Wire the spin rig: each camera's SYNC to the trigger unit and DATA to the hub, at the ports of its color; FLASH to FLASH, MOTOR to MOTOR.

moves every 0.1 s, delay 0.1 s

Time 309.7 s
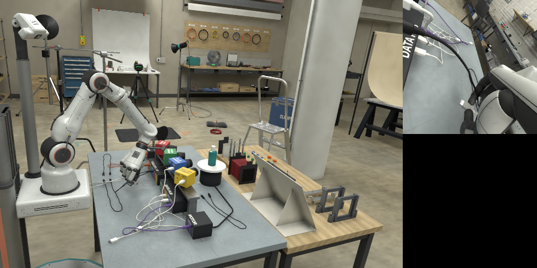C518 R424691616482598505477501403002t525548654i526581657m509562591r486559580l469559573e382556594

R505491481499485496500
R506501477499483495500
R506504476499482494500
R506504476499482493500
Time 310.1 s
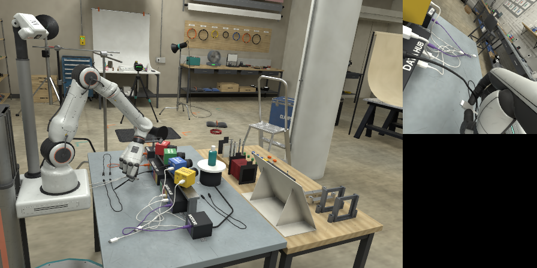C518 R426687607487599501498500400003t525548654i526581656m509564589r485560580l469559572e375552588

R506505476499482493500
R506509476500482494500
R506512477501483494500
R504512481501487495500
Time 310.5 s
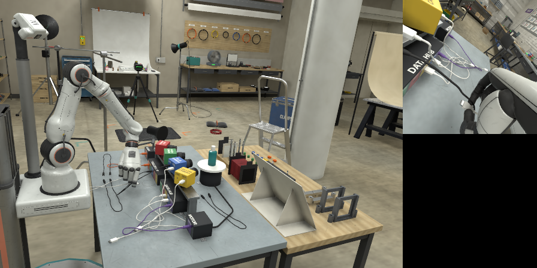C518 R429691597496600498525499403003t525548654i526581656m509564589r485560580l469559572e368549581

R502511486500490496500
R501506493
R500502497
R500500499500500499500
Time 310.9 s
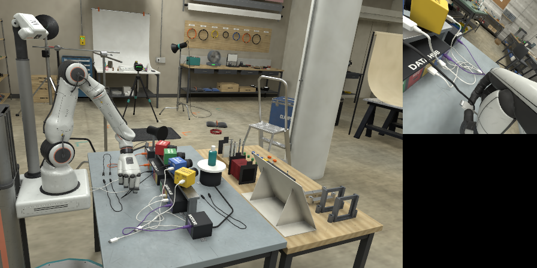C518 R431694592501600499537499407003t525548654i526581656m509564589r485560580l469559572e367549580

hold
hold
R510504503500500501500t501510496i502490495m500500501r500501500l501500501
R521507508501499502500t502518492i504483491m500499502r500500501l501499502
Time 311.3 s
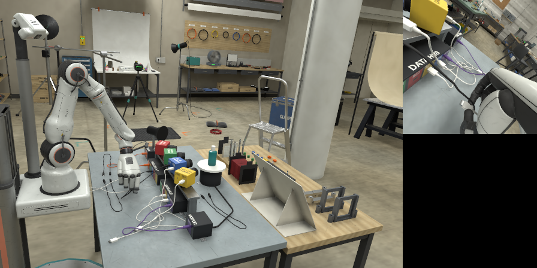C518 R431694592501600499537498407003t525548654i526581656m509564589r485560580l469559572e369549581

R530509512501499502500t503526487i505476485l501499501
R535510514501499502500t503526487m500500499
R536510515501499502500i501475484r500501499l500501499
R534508514501499501500t505526487
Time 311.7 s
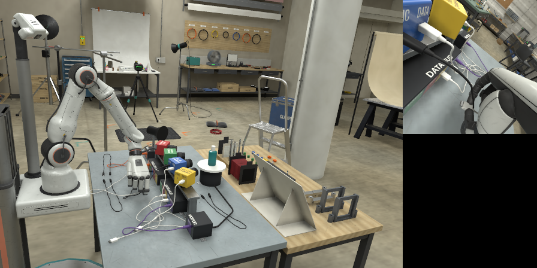C518 R445699597497600500538501408002t523549654i527581657m509563590r486560581l469559573e381554588

R528504512
R521500509
R511499505t505527486i506473483
hold
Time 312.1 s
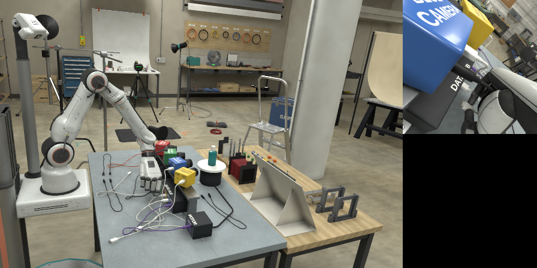C518 R456701602496600500539502408002t523549655i526581658m509564589r486561580l469560573e387558591

hold
hold
hold
hold
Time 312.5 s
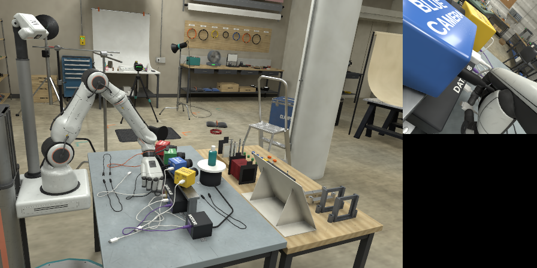C518 R456701602497600501539502408002t523549655i526581658m509564589r486561580l469560573e387557591

hold
R501499500500501499500
R502498501499502497500
R503498502499503496500
R504499502499503496500
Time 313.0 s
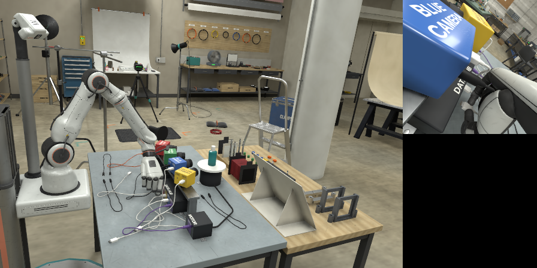C518 R457700603501600500536499407002t523549655i526581658m509564589r486561580l469560573e387558592

R505500501499502498500
R505500502499501499500
R503499501
hold
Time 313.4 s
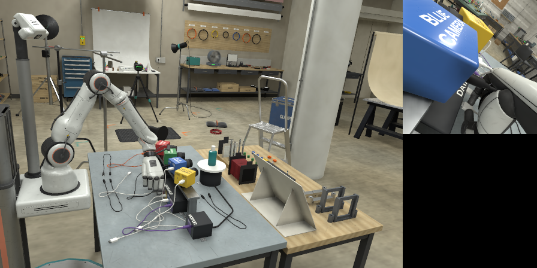C518 R459700603503600498534497406002t523549655i526581658m509564589r486561580l469560573e388559593

hold
hold
R503499500
R505499501
R505500502
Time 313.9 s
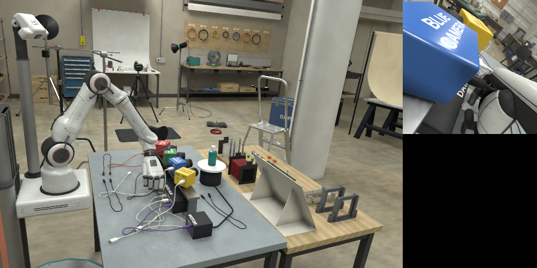C518 R460700604503600498534497406002t524549655i526581658m509564589r486561580l469560573e388559593

R505500503500500500500
R505500503500500499500
R505500502500500499500
R504500502
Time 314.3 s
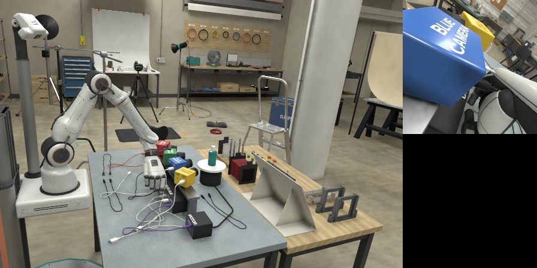C518 R462700604505600498534496406002t522549655i526581658m509564589r486561580l469560573e389560594

hold
hold
hold
R503500502500500500500
R504500504500500499500
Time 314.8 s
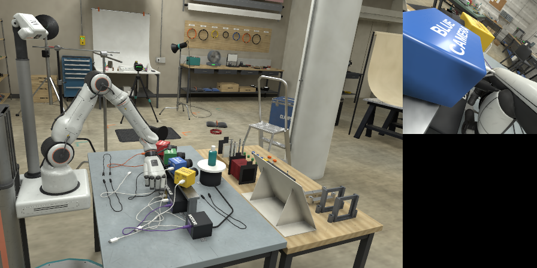C518 R462700604506600498533496406002t522549655i525581658m509564589r486561580l469560573e389560594

R506500505500500498500
R507500505500500498500
R507499506500500499500
R508499506500500499500
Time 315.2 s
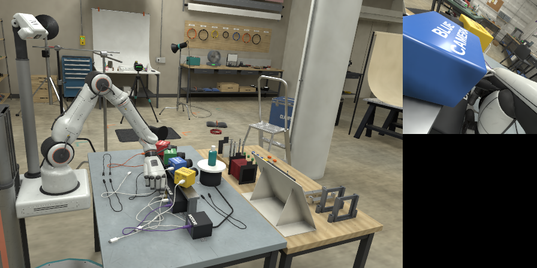C518 R463700605510599497532494405001t522550655i525581658m509564589r486561580l469560573e389560595

R508499506t506527485i506472481r500501499
hold
hold
R502499501
R498499497
